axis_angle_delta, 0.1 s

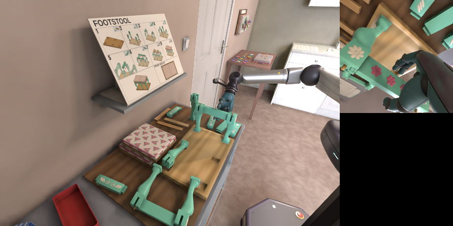R 571 -108 186, 18 98 -7, 1 -7 -100, 59, tips 15 10 124, 24 84 126, 6 84 125, -10 40 66, -21 39 59. Base. Camera 544 661 659, 30 -78 -55, -93 -36 1

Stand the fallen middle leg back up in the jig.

position: -0.4 -2.0 0.1; thumb: 0.0 -0.1 0.0; index: 0.0 0.0 0.0; middle: 0.0 0.0 0.0; ring: 0.0 0.0 0.0; little: 0.1 0.0 0.0
